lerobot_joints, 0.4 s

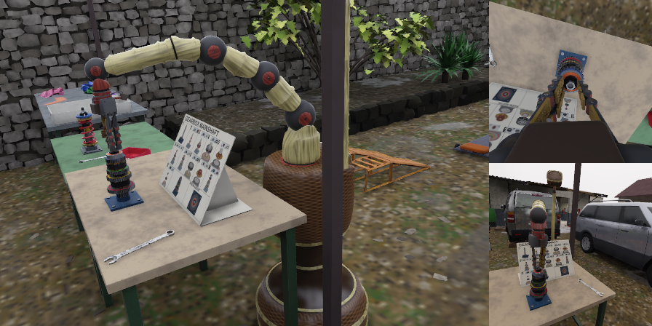R joints 15 39 11 50 0 81 -32, 758 -199 241, -1 0 -100, 28 -96 0, 29. Torso joints 106. Base. Camera 985 1333 670, -42 -84 -35, -88 48 -7
{"j1.pos": 15.4, "j2.pos": 38.6, "j3.pos": 10.5, "j4.pos": 50.0, "j5.pos": 0.0, "j6.pos": 81.2, "j7.pos": -31.6, "grip.pos": 22, "t1.pos": 106.4, "forward.pos": 0.0, "left.pos": 0.0, "turn_left.pos": 0.0}

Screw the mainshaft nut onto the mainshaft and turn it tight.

{"j1.pos": 15.5, "j2.pos": 38.2, "j3.pos": 10.7, "j4.pos": 50.4, "j5.pos": 0.1, "j6.pos": 80.7, "j7.pos": -84.4, "grip.pos": 22, "t1.pos": 106.4, "forward.pos": 0.1, "left.pos": 0.0, "turn_left.pos": 0.0}
